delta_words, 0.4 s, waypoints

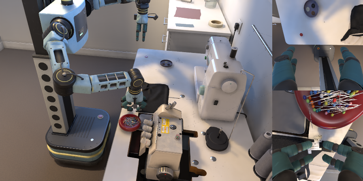R 9 829 918, -1 98 17, -100 0 -6, 21, tips 19 -19 109, 19 19 109, -19 18 109, -19 -18 109. L 50 621 1363, 0 100 0, -13 0 -99, 112, tips 19 66 131, 19 -66 131, -19 -66 131, -19 66 131. Camera 839, 2 61 79, 100 -3 0

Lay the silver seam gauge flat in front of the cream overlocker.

R down 15 tipaway 0 close 1t500500500i500500500m500500500r500499500 L right 0
